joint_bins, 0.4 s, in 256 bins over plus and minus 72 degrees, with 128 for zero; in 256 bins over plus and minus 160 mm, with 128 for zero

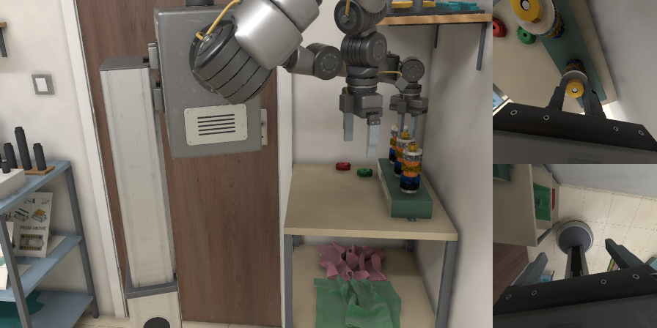R joints 134 0 -134 130 -32 12 -152, 376 -88 342, 0 0 -100, 0 -100 0, 110. L joints 71 8 1 16 -35 -87 -123, 731 309 217, 0 0 -100, 50 -86 0, 31. Torso joints 927. Base. Camera -60 -998 670, 18 92 -35, 98 -20 -4

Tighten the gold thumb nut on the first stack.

128 128 128 128 128 128 128 255 128 128 128 128 129 128 126 96 128 128 128 128
